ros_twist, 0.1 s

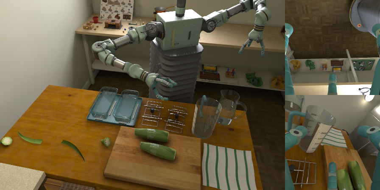R 510 -247 272, 73 66 -18, 67 -74 0, 100, tips 0 -58 146, 50 29 147, -50 29 147. L 305 429 300, -1 0 -100, 0 -100 0, 142, tips 0 82 147, 71 -41 147, -71 -41 147. Base. Camera 1366 -668 1031, -73 22 -65, 29 96 0

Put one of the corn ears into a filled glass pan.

right_twist: {linear: {x: -0.001, y: -0.009, z: 0.002}, angular: {x: 0.00, y: 0.00, z: 0.00}}
right_gripper: {position: 0.100}
right_thumb: {thumb_x: 0.000, thumb_y: 0.000, thumb_z: 0.000}
right_index: {index_x: 0.000, index_y: 0.000, index_z: 0.000}
right_middle: {middle_x: 0.000, middle_y: 0.000, middle_z: 0.000}
left_twist: {linear: {x: -0.002, y: -0.009, z: 0.004}, angular: {x: 0.00, y: 0.00, z: 0.00}}
left_gripper: {position: 0.142}
left_thumb: {thumb_x: 0.000, thumb_y: 0.000, thumb_z: 0.000}
left_index: {index_x: 0.000, index_y: 0.000, index_z: 0.000}
left_middle: {middle_x: 0.000, middle_y: 0.000, middle_z: 0.000}
cmd_vel: {linear: {x: 0.095, y: -0.005}, angular: {z: -0.20}}
